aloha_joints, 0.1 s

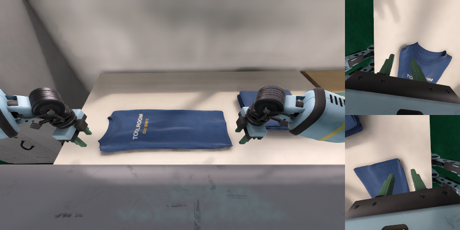R joints 71 61 -77 120 -107 87 149, 364 -282 944, 1 -1 -100, -100 1 -1, 44. L joints 103 71 -115 119 -99 71 -40, 352 355 944, 0 -1 -100, 100 0 0, 44. Torso joints 514. Base. Head 0 52. Camera 91 0 1432, 62 0 -79, 0 -100 0
[1.792, 1.240, -2.000, 2.085, -1.725, 1.246, -0.702, 0.40, 1.247, 1.059, -1.352, 2.103, -1.874, 1.518, 2.605, 0.40, 0.514, 0.000, 0.000, 0.000, 0.000, 0.908]

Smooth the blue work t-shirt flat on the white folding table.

[1.791, 1.238, -1.999, 2.085, -1.725, 1.247, -0.700, 0.40, 1.246, 1.060, -1.352, 2.100, -1.875, 1.515, 2.602, 0.40, 0.514, 0.001, -0.001, 0.004, -0.001, 0.908]
